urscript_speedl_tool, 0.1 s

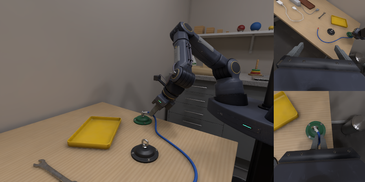R 78 270 667, -46 81 37, 57 -5 82, 7. L 313 94 251, -77 62 14, 6 -15 99, 110. Camera 1118, 0 24 97, 100 -2 0

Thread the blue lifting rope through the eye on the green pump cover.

speedl(in_tool([0.042, -0.025, 0.032, -0.03, -0.20, -0.03]), a=5) # right
rq_move(255) # right
speedl(in_tool([0.000, 0.000, 0.000, 0.00, 0.00, 0.00]), a=5) # left
rq_move(0) # left
